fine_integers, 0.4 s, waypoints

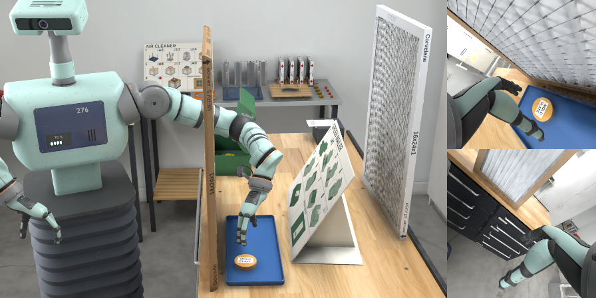R 342 -122 1120, 0 0 -100, 53 85 0, 80, tips 13 -7 104, 18 85 105, 3 86 106. L 403 393 1048, 0 0 -100, -70 71 1, 81, tips 13 8 104, 18 -87 105, 3 -86 105. Base. Camera 1571 -93 1821, -87 31 -39, 35 94 -2
34171,-12241,111977,8641,30191,-25,8011,1276,-711,10420,1773,8529,10535,321,8592,10551,40350,39339,104839,11911,-29035,-75,8060,1262,778,10406,1796,-8681,10501,338,-8642,10540,0,0,0

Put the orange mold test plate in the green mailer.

34133,-12254,111982,8633,30183,-5,7987,1276,-730,10479,1769,8549,10529,324,8611,10550,41873,38096,102941,11448,-29318,-78,8060,1264,790,10447,1788,-8688,10538,340,-8659,10538,9,2,-5
